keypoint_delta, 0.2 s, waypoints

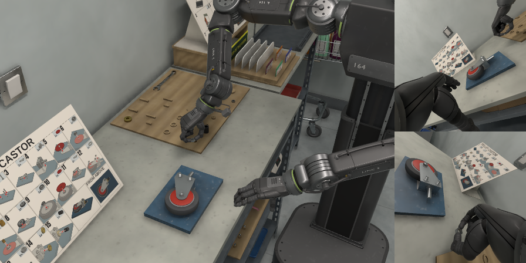R -18 864 1075, 1 100 1, -92 1 -40, 4, tips 15 27 90, 16 49 91, 5 37 55, -8 34 50, -18 34 45. L 152 821 761, -29 96 3, 95 29 -11, 81, tips 13 10 103, 18 -89 104, 3 -90 105, -11 -90 102, -24 -88 86. Base. Camera 938, 0 61 79, 100 0 0

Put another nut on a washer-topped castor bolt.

R479492408493500498503499500t499503499i501496498m500499501r500500500l500500500 L500500500 B500500500
